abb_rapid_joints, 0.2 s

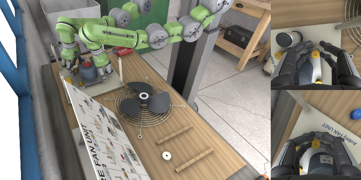R joints -7 56 8 40 127 125 -63, 709 -167 56, 7 -15 -99, -91 -41 0, 0, tips 18 -8 143, 18 4 141, -18 17 146, -18 -17 145. L joints -20 39 33 34 118 156 30, 582 -7 60, -19 -1 -98, 26 96 -6, 18, tips 19 16 146, 18 -17 147, -18 -20 148, -18 19 148. Torso joints 639. Base. Camera 873 666 630, -42 -58 -69, -81 58 1
T_ROB_R: MoveAbsJ [-6.6,55.7,8.5,39.7,126.7,125.0,-63.2], vmax, fine, tool0;
T_ROB_R: g_MoveTo 0.0;
T_ROB_R: Set_thumb [18.4,-8.0,142.8];
T_ROB_R: Set_index [18.4,4.3,141.2];
T_ROB_R: Set_middle [-18.4,17.4,145.6];
T_ROB_R: Set_ring [-18.4,-17.3,145.5];
T_ROB_L: MoveAbsJ [-20.3,39.1,33.4,33.8,117.7,156.2,29.6], vmax, fine, tool0;
T_ROB_L: g_MoveTo 17.5;
T_ROB_L: Set_thumb [18.6,16.5,146.3];
T_ROB_L: Set_index [18.4,-17.1,146.6];
T_ROB_L: Set_middle [-18.4,-19.6,147.9];
T_ROB_L: Set_ring [-18.4,18.5,147.9];
Set_torso [639.3];
Set_base [0.0,0.0,0.0];

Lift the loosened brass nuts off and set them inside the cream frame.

T_ROB_R: MoveAbsJ [-5.9,50.7,13.6,41.9,131.1,122.3,-90.6], vmax, fine, tool0;
T_ROB_R: g_MoveTo 17.7;
T_ROB_R: Set_thumb [18.4,-16.8,146.6];
T_ROB_R: Set_index [18.4,17.1,146.8];
T_ROB_R: Set_middle [-18.4,16.4,146.5];
T_ROB_R: Set_ring [-18.4,-16.3,146.9];
T_ROB_L: MoveAbsJ [-20.3,39.2,33.6,33.6,117.5,156.4,29.7], vmax, fine, tool0;
T_ROB_L: g_MoveTo 17.4;
T_ROB_L: Set_thumb [18.6,16.7,146.3];
T_ROB_L: Set_index [18.4,-16.9,146.2];
T_ROB_L: Set_middle [-18.4,-13.1,145.9];
T_ROB_L: Set_ring [-18.4,14.3,146.9];
Set_base [-0.1,0.1,0.0];
